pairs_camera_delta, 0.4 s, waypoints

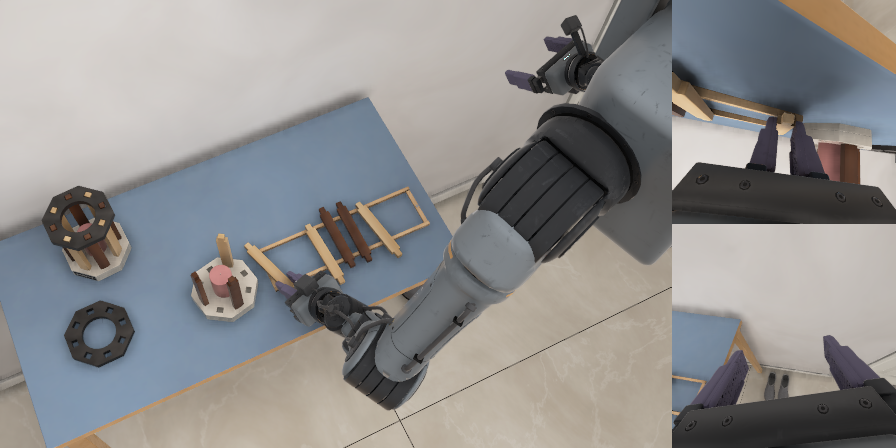R 374 -311 1509, -45 -30 84, 75 -64 17, 94. L -95 118 1574, -56 -23 79, -71 62 -32, 20. Base. Camera 1493, 2 -45 -90

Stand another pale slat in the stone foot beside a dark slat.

L: position x=+1 y=-21 z=-46 rotation rx=-5.0 ry=-1.6 rz=+4.4 grip=-20 | base forward=+0 left=+0 turn_left=+0.0
